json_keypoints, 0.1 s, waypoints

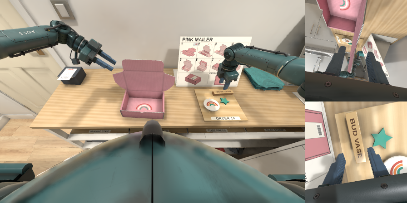R 578 -418 913, 2 -28 -96, -100 -7 0, 44. L 559 192 1059, -5 -76 -65, 100 -7 0, 40. Base. Head 0 53. Camera 103 0 1372, 61 0 -80, 0 -100 0
{"right": {"points": [575.8, -384.8, 1028.2, 610.1, -415.8, 912.9, 546.5, -420.0, 912.8]}, "left": {"points": [564.9, 282.9, 1137.1, 589.0, 189.7, 1059.3, 528.8, 193.8, 1059.2]}, "base": [0.0, 0.0, 0.000], "head": [-0.002, 0.921]}

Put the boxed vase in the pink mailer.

{"right": {"points": [576.1, -383.9, 1028.1, 610.5, -414.9, 912.9, 546.9, -419.2, 912.7]}, "left": {"points": [564.8, 283.0, 1136.3, 589.0, 189.9, 1058.5, 528.8, 194.1, 1058.2]}, "base": [0.0, -0.1, -0.001], "head": [-0.003, 0.920]}
